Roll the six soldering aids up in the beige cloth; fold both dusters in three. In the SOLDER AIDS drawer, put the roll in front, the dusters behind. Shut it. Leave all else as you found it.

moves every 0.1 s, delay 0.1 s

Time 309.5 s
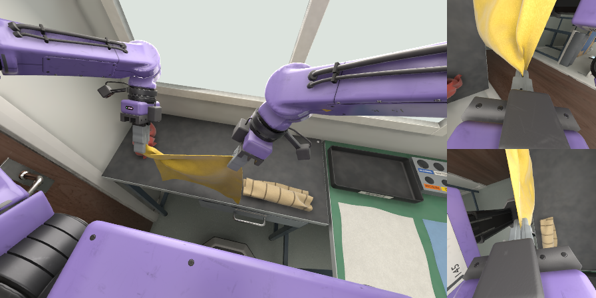C557 R506603299460591488521521595005e573507251 L445609312486575435484433427002e404529291 E512558

hold
hold
hold
hold
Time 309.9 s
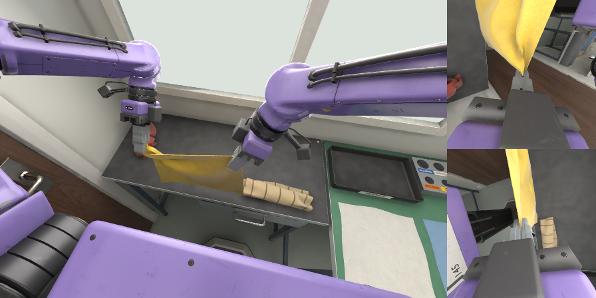C557 R506603299460591488521521595005e573507251 L445609312486575435484434427002e404529291 E512558

hold
hold
hold
hold
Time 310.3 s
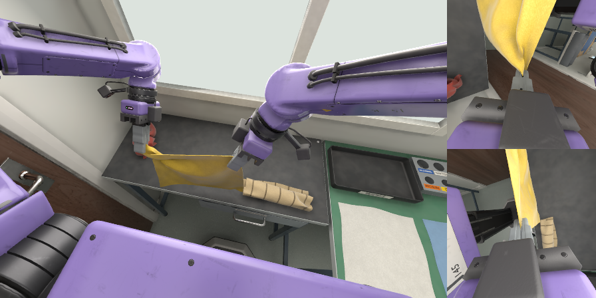C557 R506603299460591488521521595005e573507251 L445609312486575435484433427002e404529291 E512558

hold
hold
hold
hold
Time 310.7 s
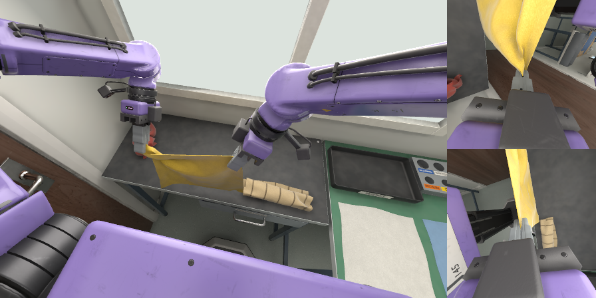C557 R506603299460591488521521595005e573507251 L445609312486575435484433427002e404529291 E512558

hold
hold
hold
hold
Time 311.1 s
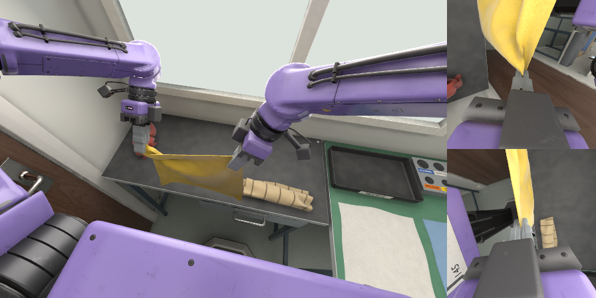C557 R506603299460591488521521595005e573507251 L445609312486575435484433427002e404529291 E512558

hold
R497504501 L497505500
R494509502501500501500 L494510501
R491513503 L491514503499500500500
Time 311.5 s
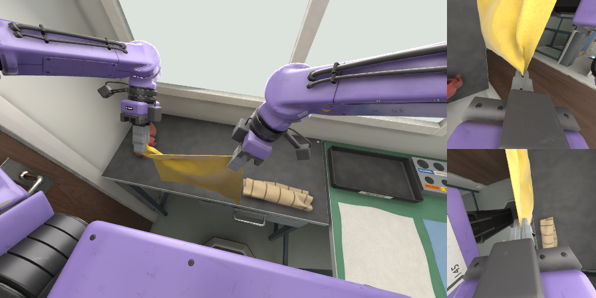C557 R506604300460591488520521596005e572508253 L444610312486575435484434427002e404529291 E512558

R490514504 L490516504
R489514504 L490516504
R490515503 L491516503
R490515503 L491515504e493512505
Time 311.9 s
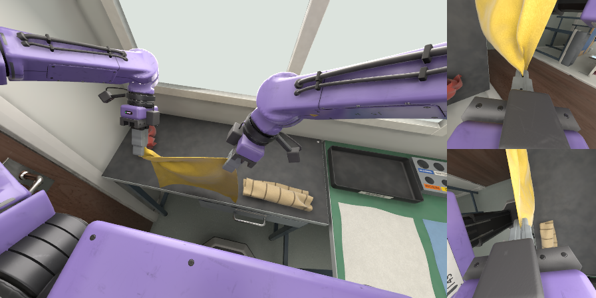C557 R502609301459591489520521596005e570509256 L441615313486574434484433428002e402532293 E512558

R491515504 L492516504
R493515507500500500500 L493516507501500500500
R495515511502501500500 L495516510502500500500
R498515515503501500500 L498515513504500499500
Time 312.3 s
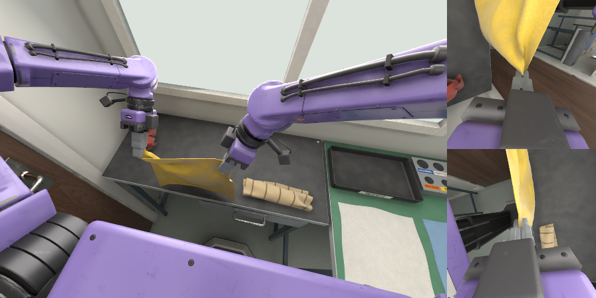C557 R500614303459591490521520596005e567511261 L439620315486575435484433427002e401536295 E512558

R501515515503499500500 L501515515505500499500
R503515517503500500500 L503514516506500498500
R505514519504500499500 L504514517506500499500
R505515519504500499500 L504513517507500499500
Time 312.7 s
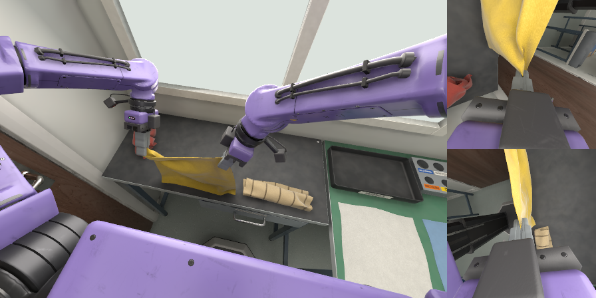C557 R500619308459591492521517596005e566514265 L439625320487578439484438423002e401539297 E512558

R504515520505500499500 L504514517507500499500
R504517521505500499500 L505515519507500498500
R505518522505500498500 L505517520507500498500
R506520524505500498500 L505518521507500498500
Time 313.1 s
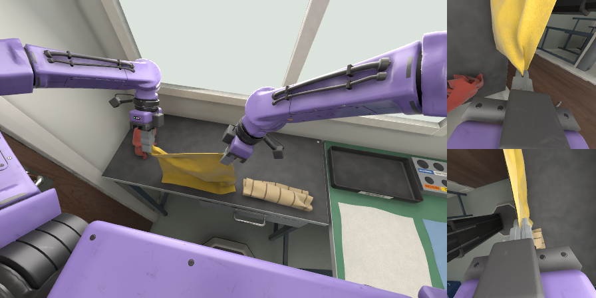C557 R502624315461592497521512597005e564517269 L441630326488583445483444419002e402541299 E512558

R506521524505500498500 L505519522507500498500
R506522525506501498500 L505519522507500498500
R506522524506501498500 L505519521507500498500
R506522524506501498500 L505519521507500498500e503512508
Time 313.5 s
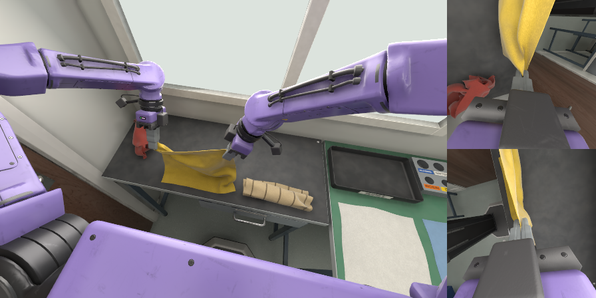C557 R503631322463593502521506598005e562521274 L442635332490587451482450415002e404544302 E512558

R506521524506500498500 L505519521507500499500e503513508
R506522524505500498500 L505519522508500499500e503513508
R505521524506500498500 L505519522508500499500e505511508
R505521524506500498500 L505519521508500498500
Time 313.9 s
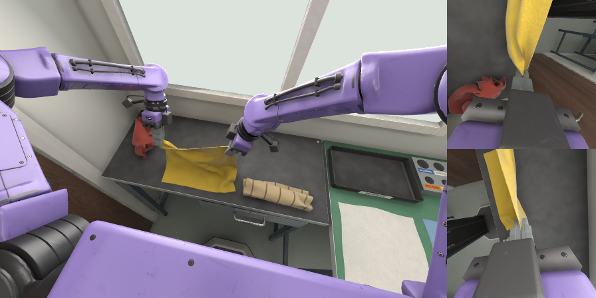C557 R505637330465593508521500598005e560526279 L444641339491590458481457412002e406548305 E512558

R505521523506500498500 L505519521507500498500
R506521524506500498500 L505519522507500498500
R506521524505500498500 L505519522507500498500
R506522524505500498500 L506519522508500498500
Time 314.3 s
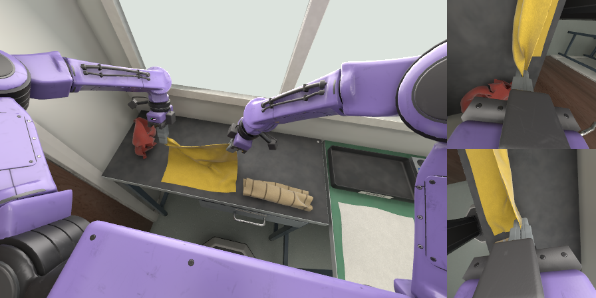C557 R507644338466593513521494598005e558532283 L445647346493593464480463409002e408551308 E512558

R506522524505501498500 L506518522508500498500
R506522524507501497500 L505519522508500499500
R505520521504500497500 L504517520507500499500
R504514516504500498500 L503513515505500499500
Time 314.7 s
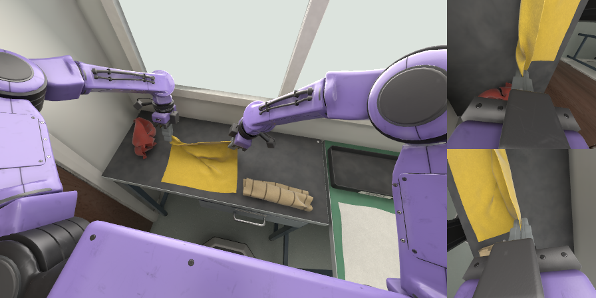C557 R508651345469593518521488597005e556538287 L447653353494596472480471406002e411554311 E512558

R502508510
hold
hold
hold
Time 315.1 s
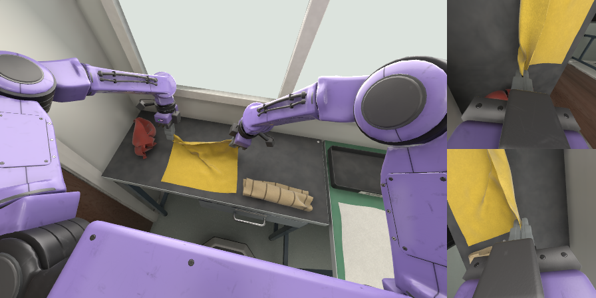C557 R509653348469593521521486597005e555540288 L447655355495596474480473406002e412556311 E512558

hold
hold
hold
L500500500501500500500
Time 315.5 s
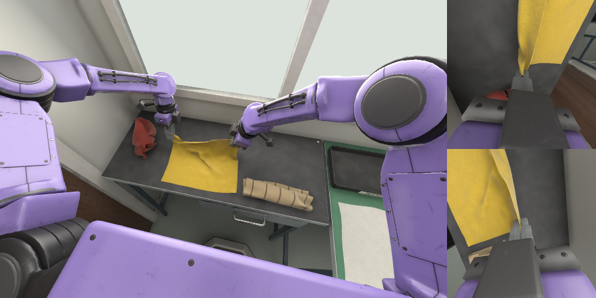C557 R509653347470593519521486597005e555540288 L447655355495596474480473406002e411556311 E512558

hold
R501502501 L501502502
R503505504503500499500 L502505505502500499500
R505510505503500498500 L503509508504500499500
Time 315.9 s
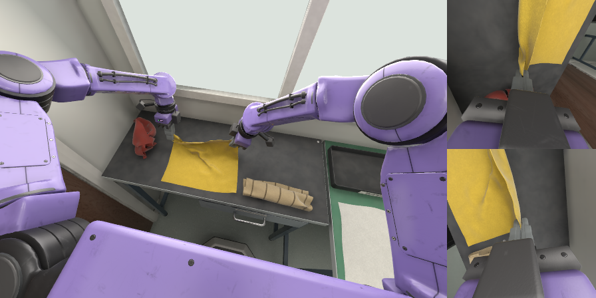C557 R509653348469593521521485597005e556541288 L447656356495597475480474406002e412556312 E512558

R506512507504500498500 L504511510505500499500
R507513508504500498500 L504512510505500499500
R506513508504500498500 L503511510505500499500
R507513508504500498500 L503512510505500499500
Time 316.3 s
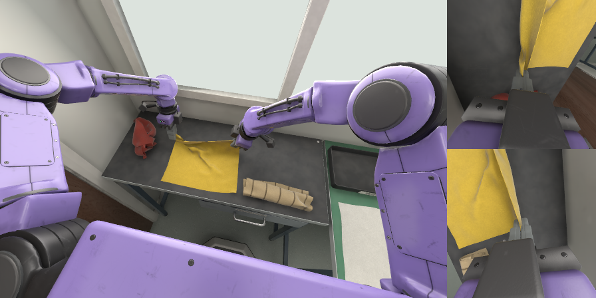C557 R511657350471593525521481596005e555543289 L448659359496598479479479404002e413558313 E512558

R507513508504500498500 L504512510505500499500
R507513508504500498500 L504512510505500499500
R506513508504500497500 L504512510505500499500
R506510507 L503509509505500499500
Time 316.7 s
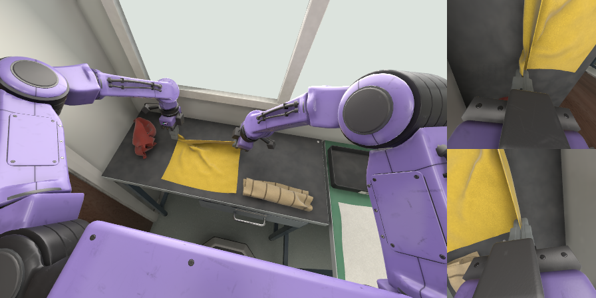C557 R513662353473592528520477595005e553546290 L449663362497599484479484403002e414560314 E512558

hold
hold
R501500500501500500500
hold
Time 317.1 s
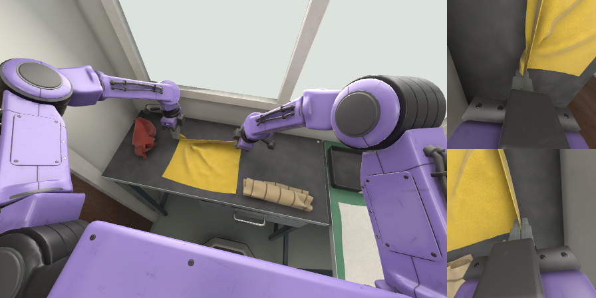C557 R514663354475592530520475595005e553548291 L450665364497599487479487403002e415560314 E512558

hold
R500500500
hold
hold
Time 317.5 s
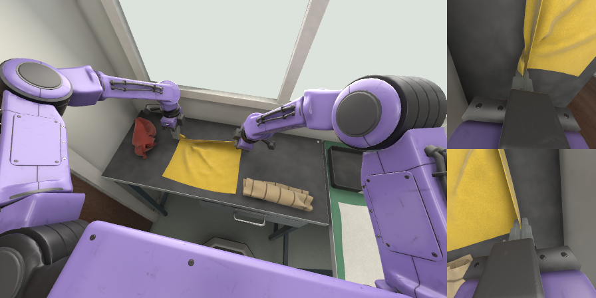C557 R514663354475592530520475595005e553548291 L450665364497599487479487403002e414560314 E512558

hold
hold
hold
hold
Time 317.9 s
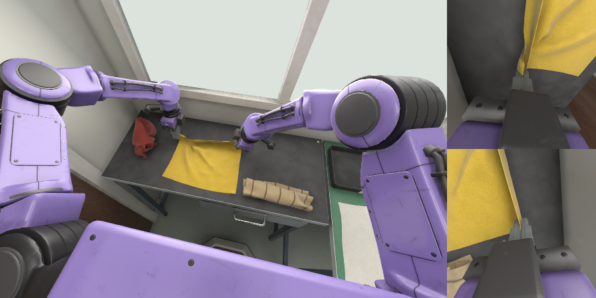C557 R514663354475592530520474595005e553548291 L450665364497599487479487403002e414560314 E512558

Re508502502
Re513503503 Le498503500
Re518505504 L500500500
R501500500e519505503
Re521507504
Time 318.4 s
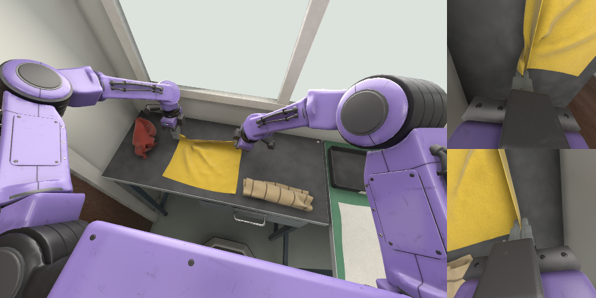C557 R514663354475592530520474595005e557549292 L450665364497599487479487403002e414561314 E512558

Re523509504
Re525511504
Re526512503
Re531518504
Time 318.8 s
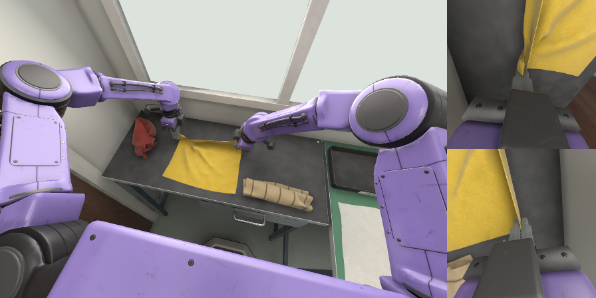C557 R514664354475592530520474595005e564552293 L450665364497599487479487403002e414561314 E512558

Re535522503 L500500500
R500500500e538528502
Re540534500
R500498498502501499500e528523499 L499499497498501501500
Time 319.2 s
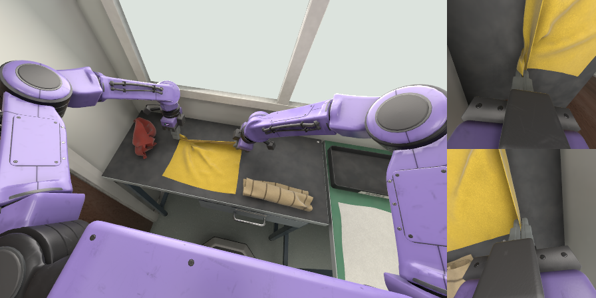C557 R514664354475592530520475595005e576560294 L450665364497599487479487403002e414561314 E512558

R500496494503501498500 L497496493495501501500
R498493490505501497500 L496494489493500502500
R497493487505501497500 L495493487492500502500
R496493486505501497500 L495493486491500502500
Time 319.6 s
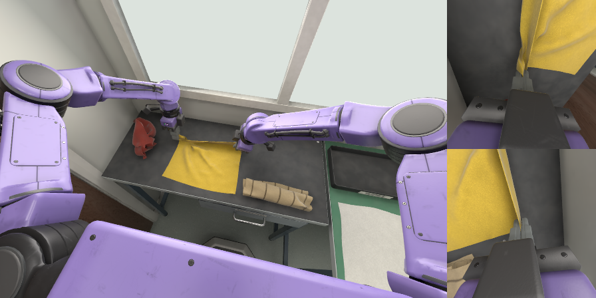C557 R513663352477591533520471594005e578559293 L449664361496598482479482404002e414561314 E512558

R498494486505501497500 L495494486491500502500
R498494485505501496500 L495495485490500502500
R498496485506500496500 L495496485490500503500
R497498483506500496500 L495498484490500503500
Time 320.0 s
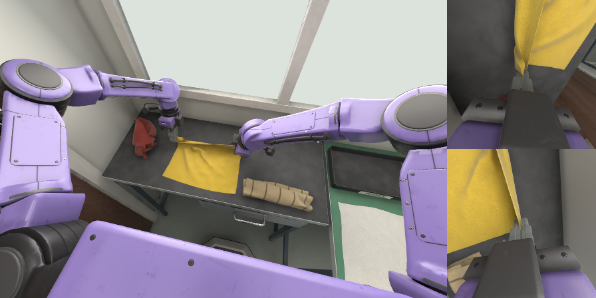C557 R512661348480590539520465592005e574553292 L448662357494596473480472406002e415561314 E512558

R497501483506500497500 L495500483489500503500
R496503482507501497500 L496502483489500503500
R496504482507501497500 L496503484489500503500
R496505482507501497500 L496503484489501503500
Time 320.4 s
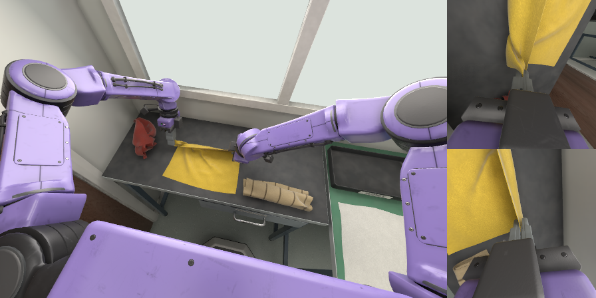C557 R512661342484588545519458589005e573552292 L446662352492592462481461410002e417562315 E512558

R496505483507501497500 L496504484489501502500
R497506484506501497500 L496505485490500502500
R497507485506501497500 L497506486492500502500
R497509486505501497500 L497508487493500502500
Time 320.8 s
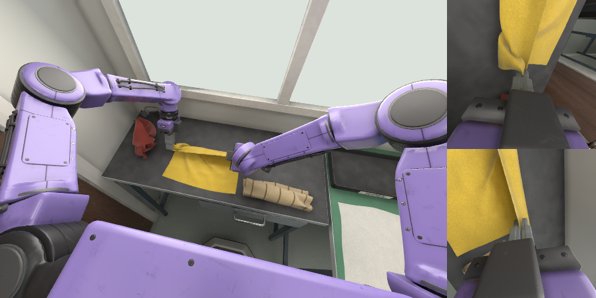C557 R510662337487585552518451585005e572554293 L445663347490587451481450415002e418564316 E512558

R497510487505501497500 L497508488494500502500
R497511487505501497500 L497509489494500502500
R498511488505501497500 L497509489494500502500
R498509490 L498507491495500501500
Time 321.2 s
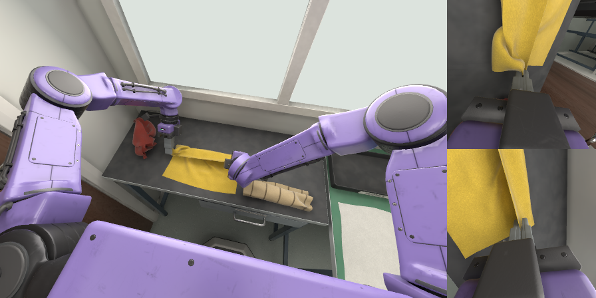C557 R509666333490582556518446582005e569557294 L444666343488583446482444419002e420567317 E512558

hold
R500502497501500499500
R500500499
hold
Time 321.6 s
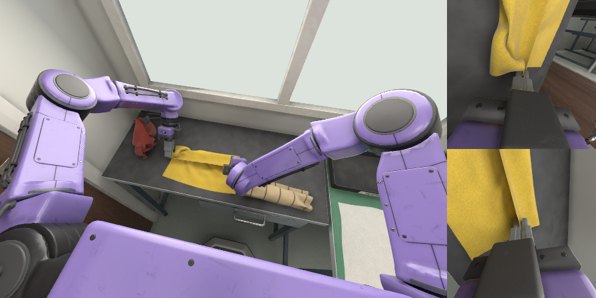C557 R509667331492581559517443581005e568559295 L444667341488581443483442421002e420568317 E512558

hold
hold
hold
hold
hold
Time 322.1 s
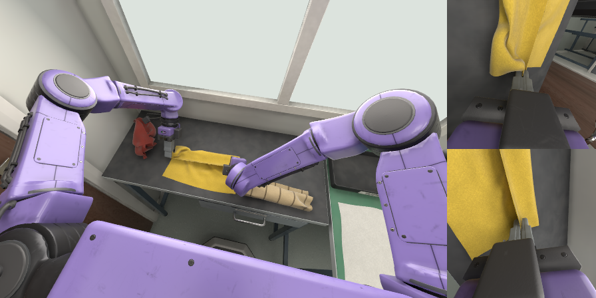C557 R509667331492581559517443581005e567559295 L444667341488581443483442421002e420568317 E512558

hold
hold
hold
hold
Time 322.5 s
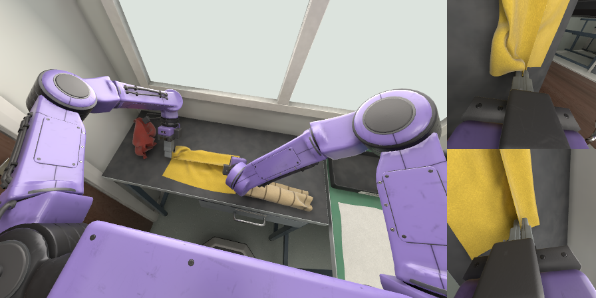C557 R509667331492581559517443580005e567559295 L444667341488581443483442421002e420568317 E512558

hold
hold
hold
hold
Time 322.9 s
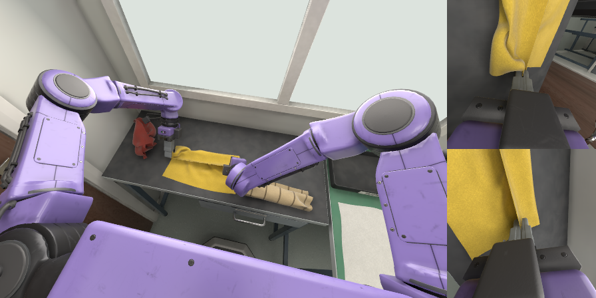C557 R509667331492581559517443581005e567559295 L444667341488581443483442421002e420568317 E512558

hold
hold
hold
hold
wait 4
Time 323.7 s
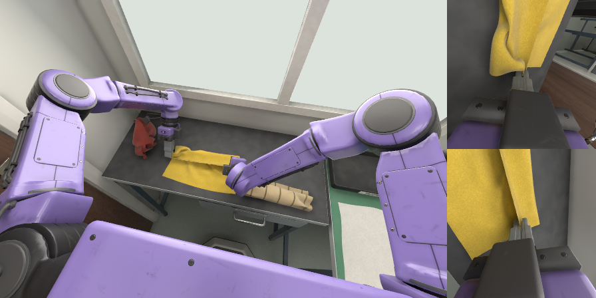C557 R509667331492581559517443581005e567559295 L444667341488581443483442421002e420568317 E512558

hold
hold
hold
hold
hold
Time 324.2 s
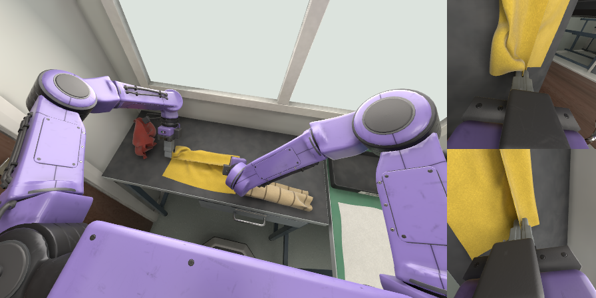C557 R509667331492581559517443580005e567559295 L444667341488581443483442421002e420568317 E512558

hold
hold
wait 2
L500500500499500500500
hold
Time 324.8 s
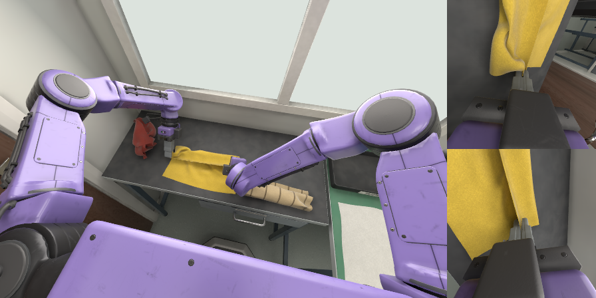C557 R509667331492581559517443580005e567559295 L444667341488581443483442421002e420568317 E512558

hold
hold
hold
hold
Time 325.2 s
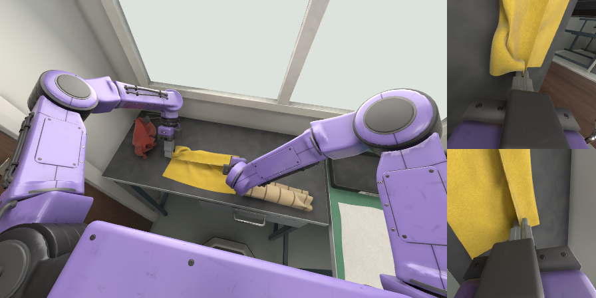C557 R509667331492581559517443581005e567559295 L444667341488581442483441421002e421568317 E512558

hold
hold
hold
hold
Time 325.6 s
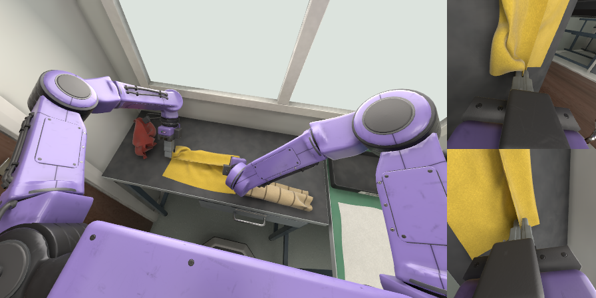C557 R509667331492581559517443581005e567559295 L444667341488581442483441421002e421568317 E512558

hold
hold
hold
hold
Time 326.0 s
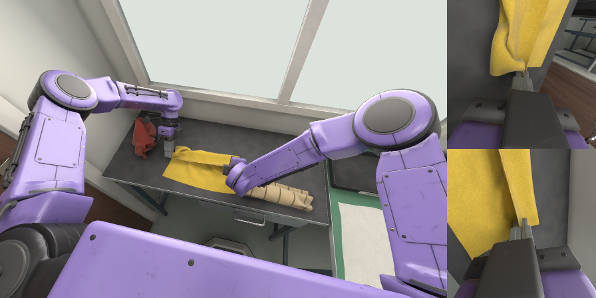C557 R509667331492580559517442580004e568559295 L444667341488581442483441421002e421568317 E512558

hold
L500500499
hold
hold
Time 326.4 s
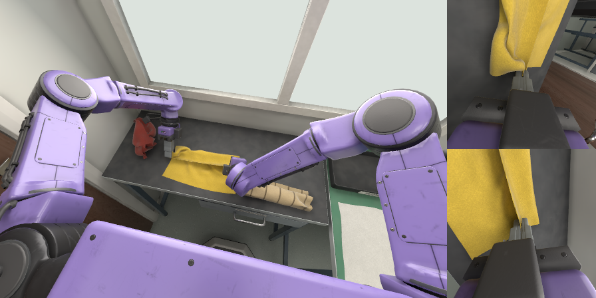C557 R509667331492580559517443580005e567559295 L444667341488581442483441421002e421568317 E512558

hold
hold
hold
hold
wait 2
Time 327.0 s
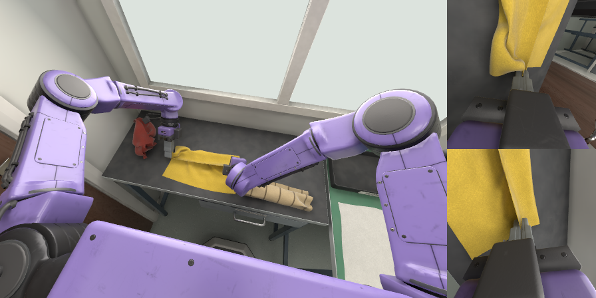C557 R509667331492581559517443581005e567559295 L444667341488581442483441421002e420568317 E512558

hold
hold
L500500501
R500501500 L501500505502499497500
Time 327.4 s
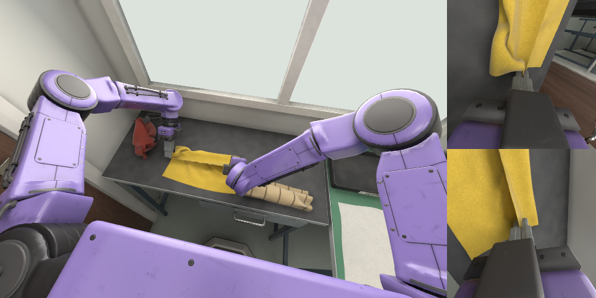C557 R509667331491580560517442580005e568559295 L444668341488581442483441421002e421568317 E512558

R501503499 L503501509504497494500e489502496
L504501513506495491500e483503494
R500502501 L504501514507494490500e481503493
R500502501 L504501515507494489500e483503494
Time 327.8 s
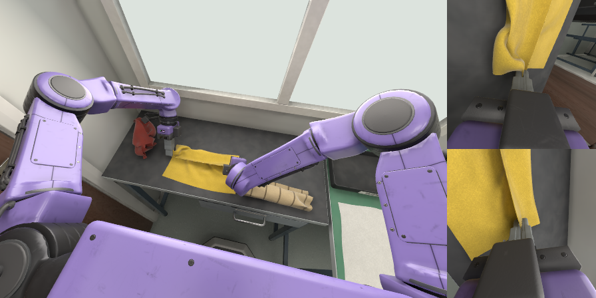C557 R509668331492580559517443580005e568559295 L445668345498585447482448417002e417569316 E512558

R501502501500501500500 L504501514507495489500
R501501501 L503500510
L501500506503498496500
hold
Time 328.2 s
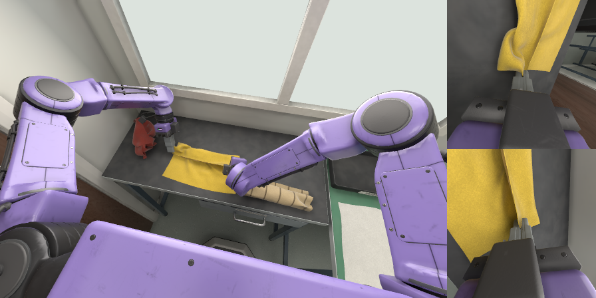C557 R509668332492580559518443580005e567560295 L446668348507587452481454413002e413569314 E512558

hold
L500500500
hold
hold
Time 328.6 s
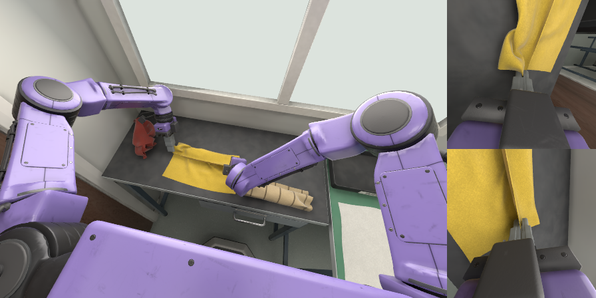C557 R509668332492580560518442580005e567560295 L446668349507587452481454413002e413569314 E512558

hold
hold
hold
R500498500500500500511 L500499500500500500514
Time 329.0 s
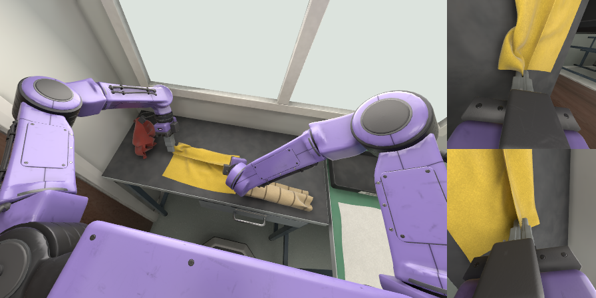C557 R509668332492580559518443580005e567560295 L446668349507587452481454413002e413569314 E512558

R500497500 L500498500
R500496500
hold
hold
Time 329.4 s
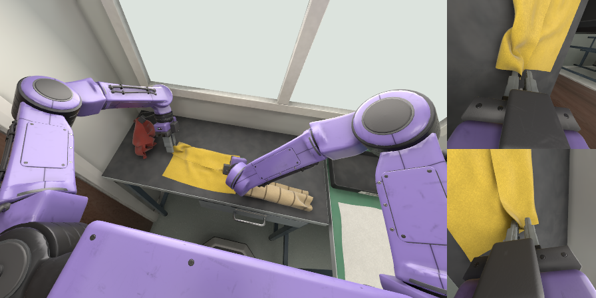C557 R509667332492580559518443580016e567559295 L446667349507587452481454413016e413569314 E512558

R500499499
R502497496499499501500 L496498501502501501500
R504495492498499501500 L492496502504501502500
R506492488497499501500 L489494503505502503500
R507491487496500501504 L489492504506502503504
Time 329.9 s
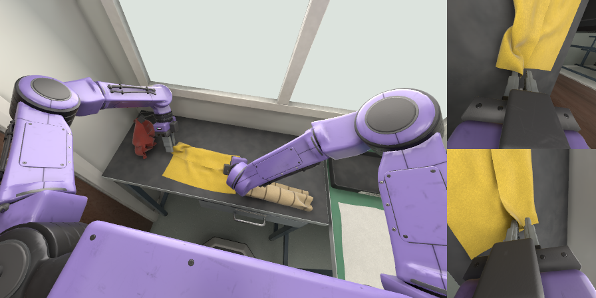C557 R510666330491581558517444581016e569557294 L445667349506589454481456412016e411567313 E512558

R507488492493500500500 L491489505508502503500
R507486498489501500505 L494486506512502503504
R507483504485502499500 L500482507515502503500
R506481508482503498505 L504480507517502503505
